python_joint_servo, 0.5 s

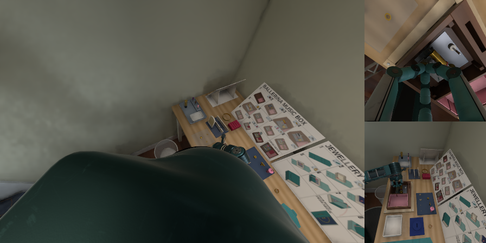R joints 31 -3 109 42 -108 94, 342 -75 829, 0 1 -100, -37 -93 0, 1, tips 0 -9 151, 7 4 151, -8 5 151. Torso joints 730. Base. Camera 88 30 1607, 43 22 -88, 45 -89 0
arm.servo_j([0.542, -0.061, 1.909, 0.735, -1.887, 1.635])
arm.gripper.move(0.001)
arm.move_thumb(0.000, -0.009, 0.151)
arm.move_index(0.007, 0.004, 0.151)
arm.move_middle(-0.008, 0.005, 0.151)
torso.move(0.730)
base.move(0.000, 0.000, 0.000)

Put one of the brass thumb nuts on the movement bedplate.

arm.servo_j([0.458, -0.236, 2.067, 0.480, -1.328, 2.367])
arm.gripper.move(0.000)
arm.move_thumb(0.000, 0.000, 0.146)
arm.move_index(-0.006, -0.004, 0.142)
arm.move_middle(0.004, -0.002, 0.143)
